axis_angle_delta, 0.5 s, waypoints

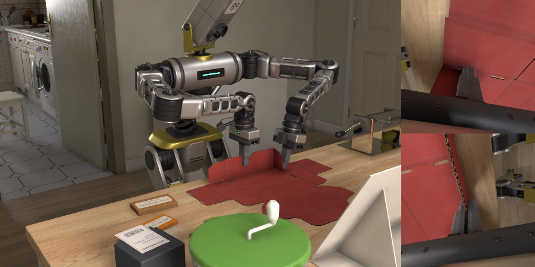R 327 -17 821, 0 0 -100, -100 1 0, 3. L 375 117 791, 0 -25 -97, 100 -1 0, 0. Base. Camera 1570 -970 1397, -81 51 -29, 54 84 -3

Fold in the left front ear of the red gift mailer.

right position: -0.1 0.0 -0.4; rotation: -0.16 -0.35 0.92 0.6; gripper: 0.0
left position: -0.4 -3.2 0.2; rotation: 0.19 -0.02 0.98 0.5; gripper: 0.0
base: -0.1 0.0 0.0
